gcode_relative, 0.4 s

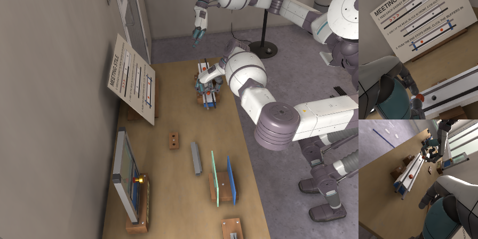R 740 -489 143, 44 0 -90, 3 100 1, 47, tips 22 12 153, 22 104 155, 9 55 93. L 707 -99 91, 0 0 -100, -99 -11 0, 1, tips 24 -44 133, 27 -75 136, 9 -56 79. Base. Camera 810 964 1024, 3 -70 -71, -99 5 -10

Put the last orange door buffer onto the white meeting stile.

T1 G91 G1 X0.0 Y0.0 Z0.0 A0.0 B0.0 C0.0 S47.2
T2 G91 G1 X-2.8 Y-23.3 Z-1.5 A0.0 B0.0 C0.0 S0.0
